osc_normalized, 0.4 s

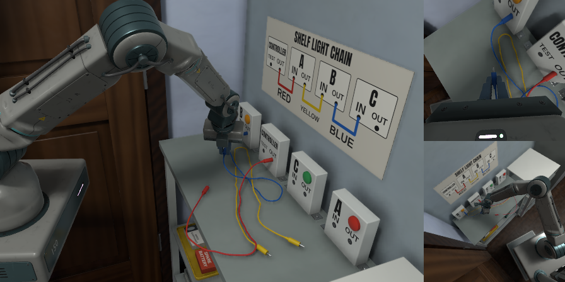R 562 303 74, 8 40 -91, 98 -21 0, 10. Base. Camera 474 -627 637, 4 87 -49, 100 -5 1

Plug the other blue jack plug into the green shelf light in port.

[0.192, -0.294, 0.005, -0.002, 0.001, -0.446, 0.99, 0.000, 0.000, 0.000]
